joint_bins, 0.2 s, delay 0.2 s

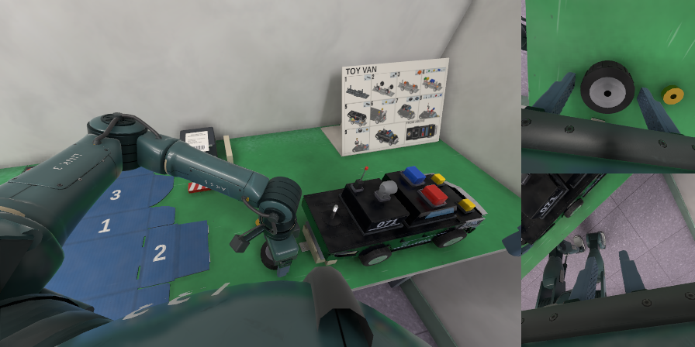R joints 114 72 -88 133 -67 103 62, 301 -264 276, 1 0 -100, 3 -100 0, 31. L joints 76 25 -101 117 -110 81 38, 324 48 23, 0 0 -100, 84 54 0, 86. Torso joints 385. Base. Head 16 46. Camera 107 22 514, 67 19 -72, 27 -96 0

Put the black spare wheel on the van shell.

128 128 128 128 128 128 128 71 128 128 128 128 128 128 128 191 128 128 128 128 128 128
